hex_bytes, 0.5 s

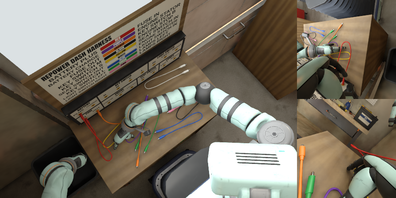R -116 1062 136, 4 99 -16, -83 -5 -55, 60, tips 13 -13 102, 12 84 105, 5 37 62. L -293 908 59, -58 76 28, -80 -50 -33, 10, tips 15 -23 90, 15 -56 91, 5 -36 62. Base. Camera 1075, 0 95 31, 100 0 0

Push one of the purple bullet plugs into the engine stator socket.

81284D7D780080080056D80280E80C800800800800800800800800800800800800DF1800800800800800800800800800800800800
